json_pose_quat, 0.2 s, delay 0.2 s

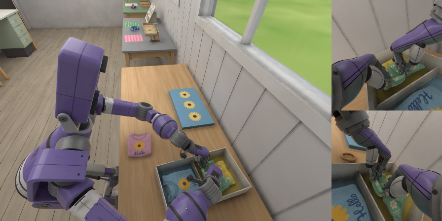R 648 -193 66, 8 19 -98, 76 62 18, 0, tips 12 40 126, 22 50 126, 5 52 127, -12 47 121. L 643 -134 64, 13 -32 -94, -99 5 -15, 0, tips 16 -40 125, 21 -53 126, 2 -47 125, -12 -47 122. Base. Camera 346 -465 841, 17 69 -70, 98 -20 4
{"right": {"position": [0.648, -0.193, 0.066], "rotation": [0.005, -0.421, -0.901, -0.103], "gripper": 0.000, "thumb": [0.012, 0.040, 0.126], "index": [0.022, 0.050, 0.126], "middle": [0.005, 0.052, 0.127], "ring": [-0.012, 0.047, 0.121]}, "left": {"position": [0.643, -0.134, 0.064], "rotation": [0.061, 0.669, -0.723, 0.161], "gripper": 0.000, "thumb": [0.016, -0.040, 0.125], "index": [0.021, -0.053, 0.126], "middle": [0.002, -0.047, 0.125], "ring": [-0.012, -0.047, 0.122]}, "base": [0.000, 0.000, 0.000]}

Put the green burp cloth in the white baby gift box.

{"right": {"position": [0.646, -0.194, 0.057], "rotation": [0.008, -0.425, -0.900, -0.099], "thumb": [0.019, 0.076, 0.108], "index": [0.019, 0.030, 0.117], "middle": [0.005, 0.040, 0.120]}, "left": {"position": [0.641, -0.134, 0.057], "rotation": [0.065, 0.670, -0.723, 0.155], "thumb": [0.019, -0.071, 0.109], "index": [0.019, -0.030, 0.116], "middle": [0.005, -0.039, 0.121]}}
